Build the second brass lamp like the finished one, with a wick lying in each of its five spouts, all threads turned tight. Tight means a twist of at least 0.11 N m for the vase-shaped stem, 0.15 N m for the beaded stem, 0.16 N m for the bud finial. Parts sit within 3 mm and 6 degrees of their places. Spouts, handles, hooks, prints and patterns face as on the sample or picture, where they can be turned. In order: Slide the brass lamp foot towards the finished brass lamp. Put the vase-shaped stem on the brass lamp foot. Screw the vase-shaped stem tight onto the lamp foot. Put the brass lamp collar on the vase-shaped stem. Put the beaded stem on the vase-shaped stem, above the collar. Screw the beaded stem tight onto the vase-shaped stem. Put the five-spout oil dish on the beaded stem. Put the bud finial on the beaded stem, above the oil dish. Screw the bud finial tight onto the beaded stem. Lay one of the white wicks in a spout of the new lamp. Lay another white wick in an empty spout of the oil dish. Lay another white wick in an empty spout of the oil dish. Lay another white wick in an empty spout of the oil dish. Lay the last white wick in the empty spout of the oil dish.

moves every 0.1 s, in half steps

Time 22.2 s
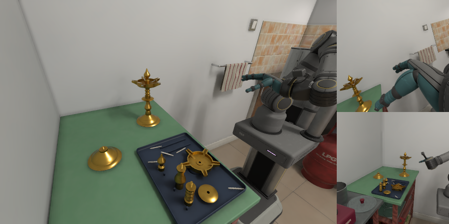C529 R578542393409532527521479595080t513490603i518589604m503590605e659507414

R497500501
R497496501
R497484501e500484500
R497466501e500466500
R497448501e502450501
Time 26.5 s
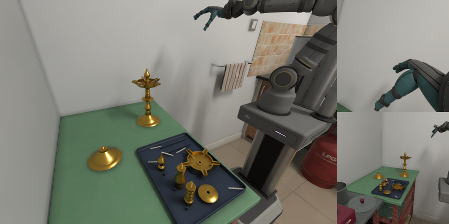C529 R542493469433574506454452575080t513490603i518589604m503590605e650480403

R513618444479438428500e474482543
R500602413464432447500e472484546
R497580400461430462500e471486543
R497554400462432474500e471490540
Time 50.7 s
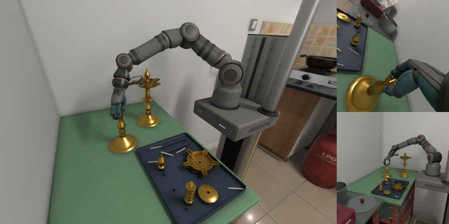C529 R456579386498600500482499402021t514520604i518554606m503553606e524505446

hold
hold
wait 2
R499502502
R499498502
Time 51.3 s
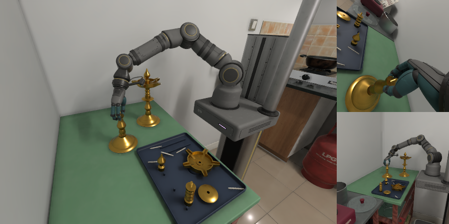C529 R456579386498600500482500402020t514521604i518553605m503553606e524505446

R499496502
hold
Ri498488496
hold
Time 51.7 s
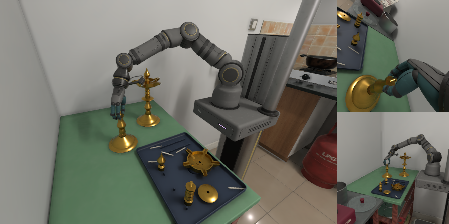C529 R456579386498600501482500402020t514520604i518554606m503553606e524505446

hold
hold
hold
R501500498
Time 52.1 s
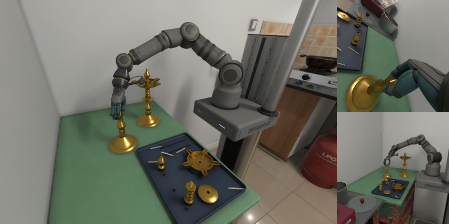C529 R456579386498600501482500402020t514520604i517554605m503553606e524505446

hold
hold
hold
Rt500518495i500488496
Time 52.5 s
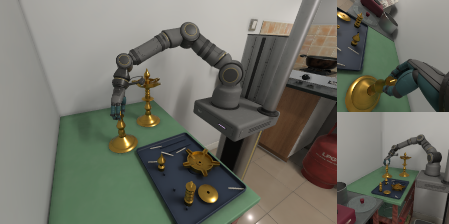C529 R456579386498600500482500402020t514520604i517554605m503553606e524505446

hold
hold
R500494500
R498488499501500498500
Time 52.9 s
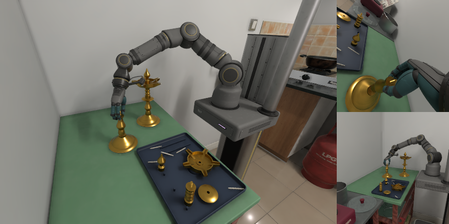C529 R456578386498600501482500402020t514520604i517554605m503553606e524505446

R498484499505500496500
R498482499508500495500
hold
R498492499
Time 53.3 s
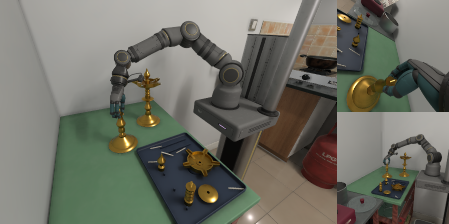C529 R456576386500600504482504402020t514520604i517554605m503553606e524504444

hold
hold
hold
Rt499518495
hold
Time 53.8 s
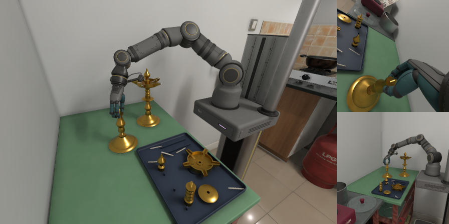C529 R455576386500600504482504402020t513520604i517554605m503553606e524504443

hold
hold
R499504502502500501500
R499510502504502500500
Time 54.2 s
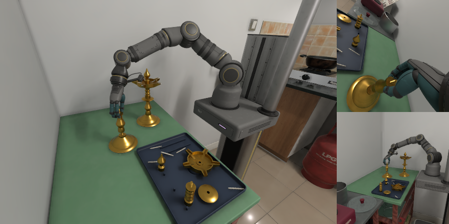C529 R455576386500600504482504402020t512520604i517553605m503553606e524504443

hold
hold
hold
hold
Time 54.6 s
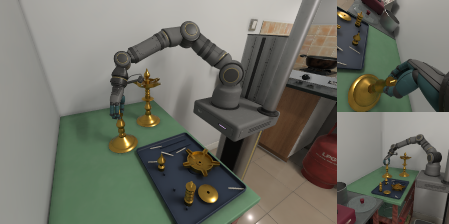C529 R455578386500600506481506402020t512520604i517553605m503553606e524504443

R502500501501498498500
hold
R501500503
hold
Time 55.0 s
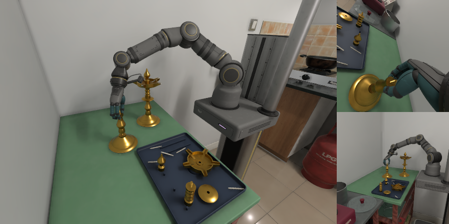C529 R455578386501600506482506402020t512520604i517553605m503553606e523504442

hold
Rt502519495
hold
R501504498499500497500
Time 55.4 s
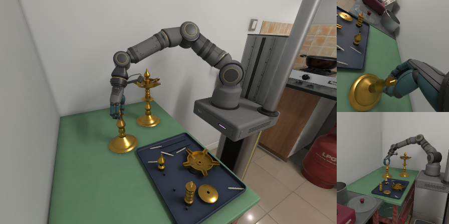C529 R455578386501600506482506402020t512520604i517553605m503553606e523505443

R501510498
R499516497
R498516499
R500514500
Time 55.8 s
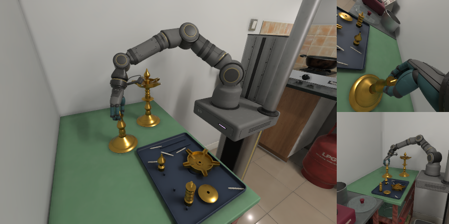C529 R456579386502600506482506402018t513521604i517552605m503551605e522506442

hold
hold
hold
R499502502
R499498502
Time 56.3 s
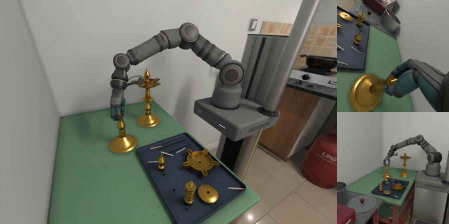C529 R456580386502600506482506402017t513522604i517552605m503551605e522506442

R499496502
hold
hold
R500488500
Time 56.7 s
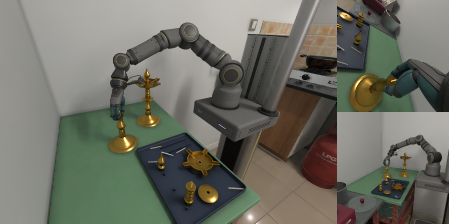C529 R456579386502600506482507402017t513522604i517552605m503551605e523506442

R500482500
R500482500
hold
hold
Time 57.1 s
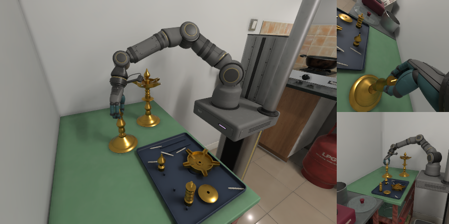C529 R456577386502600506482506402017t513522604i517552605m503551605e523505442

R499496502
hold
hold
R500498500
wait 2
R500502500502500501500
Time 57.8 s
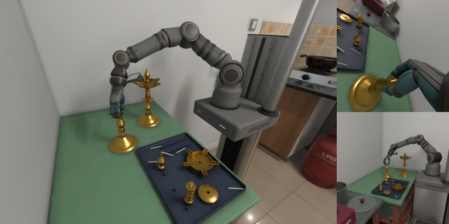C529 R455577386502600506482506402017t513522604i517552605m503551605e523505442

R498506499506500502500
R498508496508500503500
R498508496508502503500
hold
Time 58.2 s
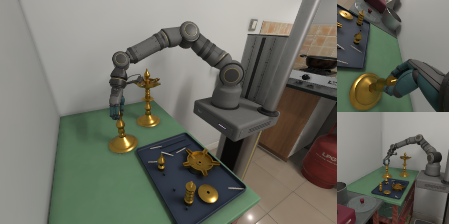C529 R455579386501599510482510402017t513522604i517552605m503551605e523505441

hold
hold
R499498502501498498500
R498498503
hold
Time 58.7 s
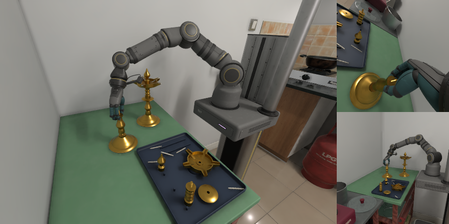C529 R455579386501599511482511402017t513522604i517552605m503551605e523505440

hold
hold
R502504501502500501500
R502510501
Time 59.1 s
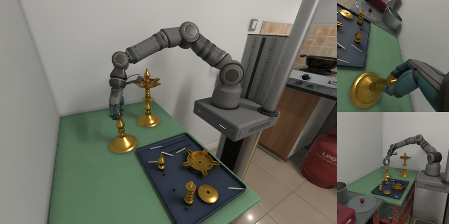C529 R455579386501599511482511402017t513522604i517552605m503551605e523505440

R501514498
R500516500
R500512500
hold
